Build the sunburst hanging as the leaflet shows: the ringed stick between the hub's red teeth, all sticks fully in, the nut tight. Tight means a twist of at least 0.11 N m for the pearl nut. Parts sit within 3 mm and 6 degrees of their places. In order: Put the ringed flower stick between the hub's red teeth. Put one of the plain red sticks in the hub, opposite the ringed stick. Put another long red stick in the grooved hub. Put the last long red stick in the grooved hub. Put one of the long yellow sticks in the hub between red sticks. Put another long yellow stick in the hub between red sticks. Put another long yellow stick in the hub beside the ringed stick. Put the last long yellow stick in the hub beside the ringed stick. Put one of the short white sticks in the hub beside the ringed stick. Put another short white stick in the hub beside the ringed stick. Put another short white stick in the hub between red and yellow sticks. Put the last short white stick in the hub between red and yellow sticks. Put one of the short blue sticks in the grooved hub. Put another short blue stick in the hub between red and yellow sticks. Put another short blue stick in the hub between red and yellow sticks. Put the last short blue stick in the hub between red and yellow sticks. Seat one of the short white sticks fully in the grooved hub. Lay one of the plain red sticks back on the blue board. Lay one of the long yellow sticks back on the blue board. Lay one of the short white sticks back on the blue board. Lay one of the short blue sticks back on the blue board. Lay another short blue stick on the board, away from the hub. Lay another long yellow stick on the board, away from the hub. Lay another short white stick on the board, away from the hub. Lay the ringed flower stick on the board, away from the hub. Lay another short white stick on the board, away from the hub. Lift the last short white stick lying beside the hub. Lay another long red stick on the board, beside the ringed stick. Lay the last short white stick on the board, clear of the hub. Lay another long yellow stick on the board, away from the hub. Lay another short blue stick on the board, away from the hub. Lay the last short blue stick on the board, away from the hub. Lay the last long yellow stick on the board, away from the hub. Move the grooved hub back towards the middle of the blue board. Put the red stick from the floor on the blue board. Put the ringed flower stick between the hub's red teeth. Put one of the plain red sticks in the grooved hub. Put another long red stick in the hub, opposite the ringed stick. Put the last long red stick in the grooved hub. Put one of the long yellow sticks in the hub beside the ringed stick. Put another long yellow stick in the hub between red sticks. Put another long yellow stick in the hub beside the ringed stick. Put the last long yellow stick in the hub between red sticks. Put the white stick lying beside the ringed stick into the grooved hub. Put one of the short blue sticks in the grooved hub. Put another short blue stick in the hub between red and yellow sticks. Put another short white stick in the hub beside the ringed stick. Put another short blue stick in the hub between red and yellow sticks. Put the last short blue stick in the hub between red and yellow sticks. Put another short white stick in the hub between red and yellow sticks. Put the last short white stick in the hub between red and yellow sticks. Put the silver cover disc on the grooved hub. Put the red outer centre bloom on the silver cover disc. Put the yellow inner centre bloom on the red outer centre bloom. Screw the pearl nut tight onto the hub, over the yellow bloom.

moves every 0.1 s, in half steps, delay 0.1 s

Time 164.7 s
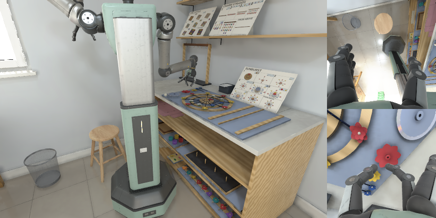C522 R562603650489599504407488535017t500482645i523602629m500517647r477601631e503560590 L346498610500600501596500527126t500576645i523426647m500426647r477426647e322424539

R544498547499500497500t500491500m500509500
R561498564499500497500t500489500m500511500
R575500573500502496500t500488500m500512500
R578504577
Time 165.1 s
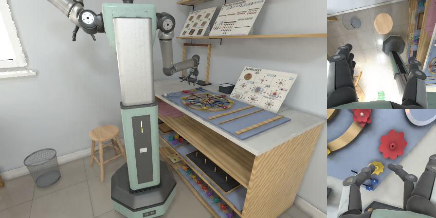C522 R572603661491600503407490535035t500473645i523602629m500526647r477601631e519556597 L346498610500600500596500527126t500576645i523426647m500426647r477426647e322424539

R579512579501500496500
R575524578501500496500
R567532570500500496500
R556538560
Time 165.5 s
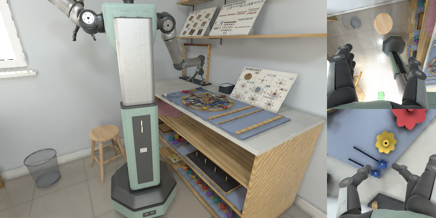C522 R591608680493600501407493536049t500466645i523602629m500533647r477601631e540544608 L346498610500600500596500527126t500576645i523426647m500426647r477426647e322424539

R542534542501502496500e550438543
R526526523e528454532
R511514511
hold
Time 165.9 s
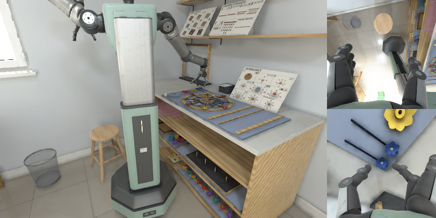C522 R598614686494600501407494537049t500466645i523602629m500533647r477601631e549532616 L347498610500600500596500526126t500576645i523426647m500426647r477426647e322424539

hold
hold
hold
hold
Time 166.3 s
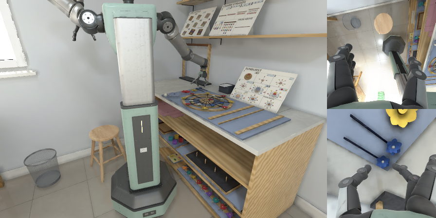C522 R598614687495600502407495537049t500466645i523602629m500533647r477601631e549532616 L347498610500600500596500526126t500576645i523426647m500426647r477426647e322424539

R496498499
R494498498
hold
hold
hold
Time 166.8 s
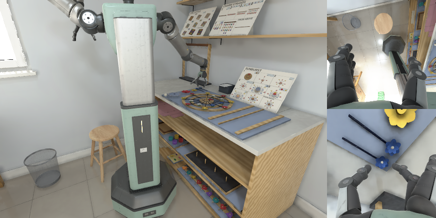C522 R597614687495600502407495537049t500466645i523602629m500533647r477601631e548533616 L346498610500600500596500526126t500576645i523426647m500426647r477426647e322424539

R497502497500498500500
R495510496
R497514497
R499514497
R499510497
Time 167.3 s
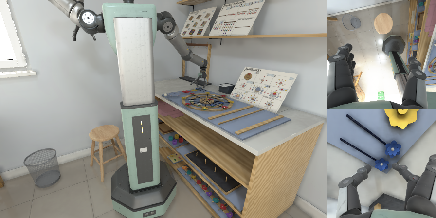C522 R597618687495600501407495536049t500466645i523602629m500533647r477601631e549531617 L346498610500600500596500526126t500576645i523426647m500426647r477426647e322424539

R499506497
hold
hold
Rt500502500m500497500r500502498
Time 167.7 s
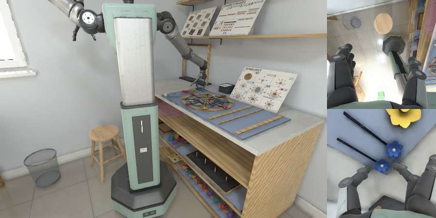C522 R597619687495600502407495536049t500466645i523602629m500532647r477601631e550530617 L346498610500600500596500526126t500576645i523426647m500426647r477426647e322424539

Rt500506500m500494500
hold
Rt500506499m500494499
Rt500506499m500494499
Rt500506500m500494500
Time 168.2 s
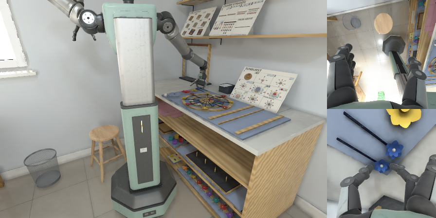C522 R597619687495600501407495536036t500472645i523602629m500526647r477600631e550531617 L347498610500600500596500526126t500576645i523426647m500426647r477426647e322424539

Rt500502500m500498500
Rt500502499i500499501m500495498r500501499
Rt500503499i500495504m500493498r500498501
Rt500505499i500494505m500492498r500497503
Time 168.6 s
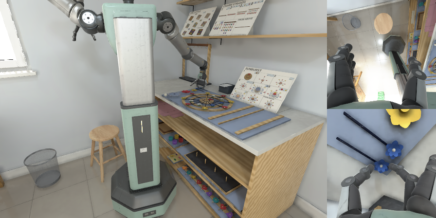C522 R597619687495600502407495536034t500473645i523601630m500524646r477599632e550531617 L346498610500600500596500526126t500576645i523426647m500426647r477426647e322424539

Ri500494505r500497503
Ri500494505r500498501
Ri500494505r500498502
hold
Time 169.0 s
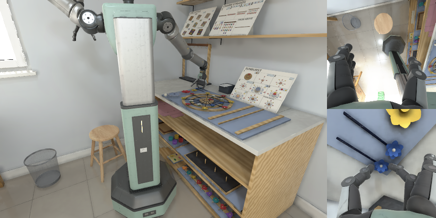C522 R597619687495600502407495536033t500473645i523594636m500524647r477593637e550531617 L346498610500600500596500526126t500576645i523426647m500426647r477426647e322424539

Ri500499501e489506502
hold
Re482504508
Rr500499501e480498514
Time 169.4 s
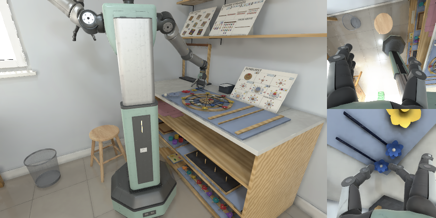C522 R597619687494600502407494536033t500474645i523593637m500524647r477594636e547532618 L347498610500600500596500527126t500576645i523426647m500426647r477426647e322424539

Re486492514
R497498497501498498500e488490519
R497496497e492490516
R497488497e495498507
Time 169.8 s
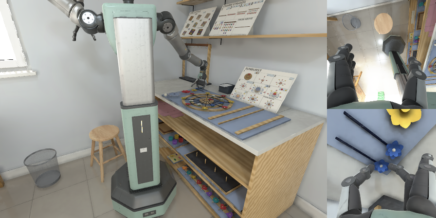C522 R597618687495600502407494535032t500474645i523593637m500524646r477593637e544531621 L346498610500600500596500526126t500576645i523426647m500426647r477426647e322424539

R500478496e493508502
R500468496t500505499r500501499e489514494
R495462490e488524487
R490466477500498500500m500495499e481536476
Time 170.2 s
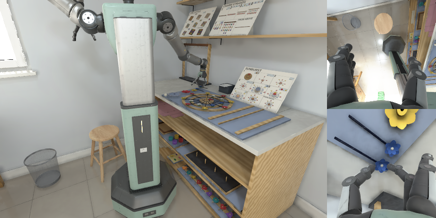C522 R597612686495600502406495535027t500476645i523593637m500521646r477592638e542535619 L347498610500600500596500526126t500576645i523426647m500426647r477426647e322424539

R483474459500494500500e477550459
R475482437500490500500
R465488416499488502500
R459494399497486501500
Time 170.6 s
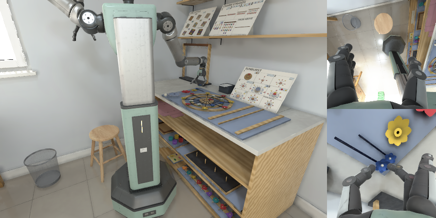C522 R590608671495600502404494527027t500476645i523593637m500521646r477590639e535548605 L346498610500600500596500526126t500576645i523426647m500426647r477426647e322424539

R456498389498486499500
R453500386500484500500
R453498386499484502500
R453498386497484501500
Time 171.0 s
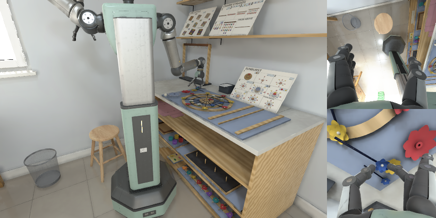C522 R581608650495600502402495517027t500476645i523593637m500521646r477590639e524560583 L346498610500600500596500526126t500576645i523426647m500426647r477426647e322424540

R453500386497484501500
R455502389499484502500
R456502389499484502500e440508415
R458506392498484499500
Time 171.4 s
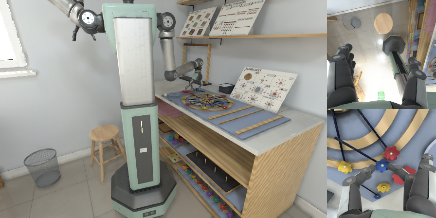C522 R570608622495600501400495503027t500476645i523593637m500521646r477590639e511564563 L346498610500600500596500526126t500576645i523426647m500426647r477426647e322424540

R460510402498486499500
R468514421499488502500
R477516442499492502500e462494464
R487514467498496499500e485494471
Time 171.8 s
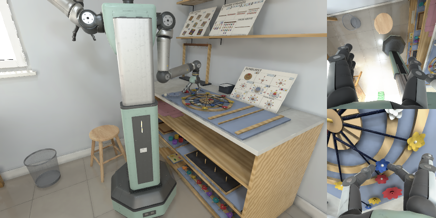C522 R564611608495600500400495496027t500476645i523593637m500521646r477590639e498563551 L346498610500600500596500526126t500576645i523426647m500426647r477426647e322424540

R496510483498498499500e496496483
R501504492e500500494
Re503500499
hold
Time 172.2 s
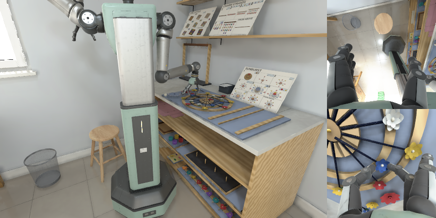C522 R563613606495600500400495495027t500476645i523593637m500521646r477590639e497562549 L346498610500600500596500526126t500576645i523426647m500426647r477426647e322424540

hold
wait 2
R503500499
R504502500
hold
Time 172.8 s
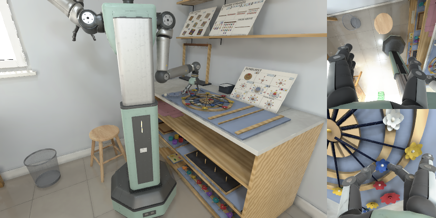C522 R563613606495600499400495495027t500476645i523593637m500521646r477590639e497562550 L346498610500600500596500526126t500576645i523426647m500426647r477426647e322424540

hold
R503502499501498509500
R504504501501498515500
R506508502498498516500e509506538
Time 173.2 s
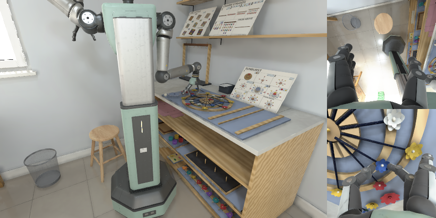C522 R564613606488599499401488494027t500476645i523593637m500521646r477590639e498563553 L346498610500600500596500526126t500576645i523426647m500426647r477426647e322424540

R504510500499498513500e505504532
R503508499500500506500e499502521
Re496500511
R501500498
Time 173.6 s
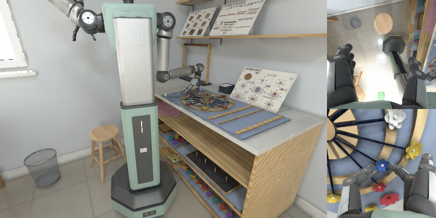C522 R564615606483599499402483494027t500476645i523593637m500521646r477590639e498564558 L346498610500600500596500526126t500576645i523426647m500426647r477426647e322424540

hold
hold
hold
R501504498501500503500
R501508498
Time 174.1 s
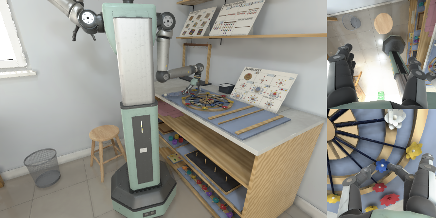C522 R564616606483598499402483494027t500476645i523593637m500521646r477590639e498564559 L346498610500600500596500526126t500576645i523426647m500426647r477426647e322424540

R501510498499500502500e496500511
R501508496e494500511
R504506495
R505506493
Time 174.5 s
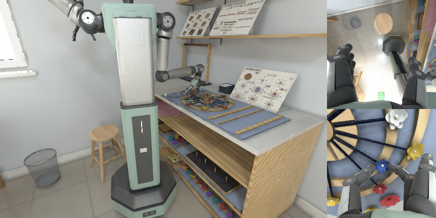C522 R564616606482598499402482494027t500477644i523593637m500522646r477590639e497564561 L346498610500600500596500526126t500576645i523426647m500426647r477426647e322424540

hold
hold
hold
R504502495
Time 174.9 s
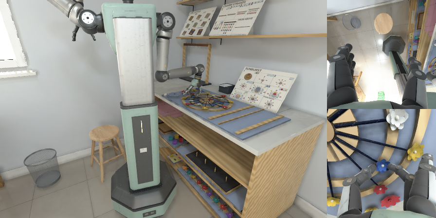C522 R564616606482598499402482494027t500478644i523593637m500522646r477590639e497564561 L346499610500600500596500526126t500576645i523426647m500426647r477426647e322424540

R504500495
hold
hold
hold
Rt500501500m500497500r500502499
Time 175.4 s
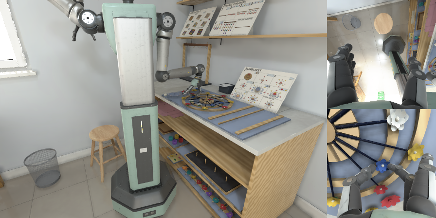C522 R565616605482598499402482494027t500477644i523593637m500522646r477590639e497564561 L346498610500600500596500526126t500576645i523426647m500426647r477426647e322424540

R503500499t500501500m500500501r500501500
Rt500499500m500501500
R501500498
Rt500498500m500501499
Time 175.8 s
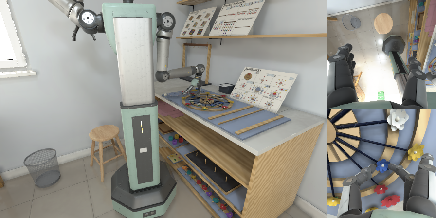C522 R565616605482598499402482494029t500477645i523593637m500523647r477590639e497564561 L346498610500600500596500526126t500576645i523426647m500426647r477426647e322424540

Rt500498500m500501500
Rt500494500m500506500
Rt500491500i500505496m500510500r500507495
Rt500491500r500505496
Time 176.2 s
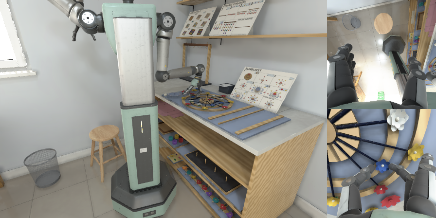C522 R565616605482598499402482494038t500472645i523594637m500528646r477591639e497564561 L346498610500600500596500526126t500576645i523426647m500426647r477426647e322424540

Ri500508494m500505500r500510492
Ri500507494m500501500r500508493
Ri500504496r500507494
Ri500503497r500504496
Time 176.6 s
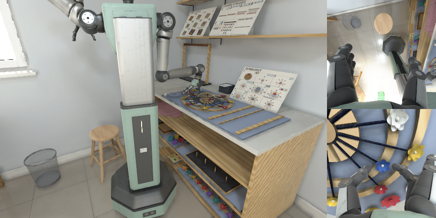C522 R565616605482598499402482494049t500466645i523600631m500533646r477601631e497564561 L346498610500600500596500526126t500576645i523426647m500426647r477426647e322424540

Ri500502498
R503496499
R503490499
R502484501
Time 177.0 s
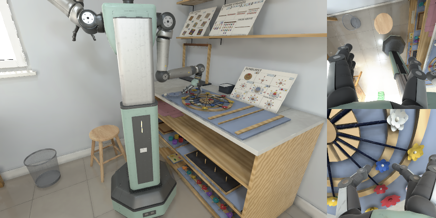C522 R565615605482598499402482494049t500466645i523602629m500533646r477602629e498564561 L346498610500600500596500526126t500576645i523426647m500426647r477426647e322424540

R501480503
R506478513500504500500
R511480532501506498500
R519484558501508496500
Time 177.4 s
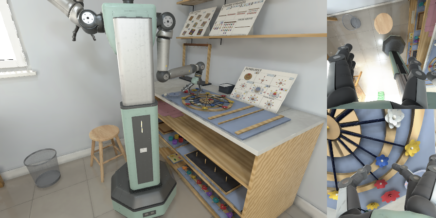C522 R566611609483599499402483496049t500466645i523602629m500533646r477602629e500564562 L346498610500600500596500526126t500576645i523426647m500426647r477426647e322424540

R525492580501514496500
R531496598500516496500
R534498607500518496500
R535500610500518496500
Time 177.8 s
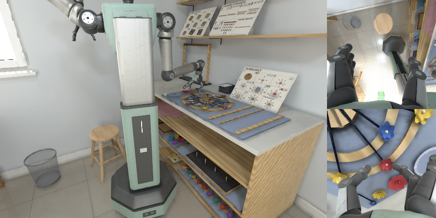C522 R572610630486599500401486508049t500466645i523602629m500533646r477602629e512563572 L346498610500600500596500526126t500576645i523426647m500426647r477426647e322424540

R533500611500518494500
R533498611502518494500
R533498611502518494500
R534502609500518494500
